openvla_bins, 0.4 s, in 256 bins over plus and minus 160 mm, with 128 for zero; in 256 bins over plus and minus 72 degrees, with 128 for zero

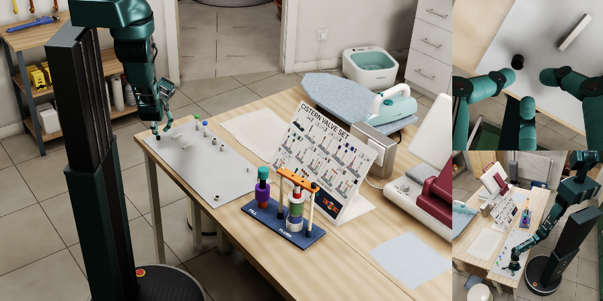R -283 -90 2484, 2 82 57, 65 43 -63, 31, tips 0 -24 153, 20 12 152, -20 12 152. Base. Camera 1431, -1 -81 -58

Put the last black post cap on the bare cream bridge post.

121 131 139 128 126 127 54 128 128 128 128 128 128 128 128 128 128 128 128
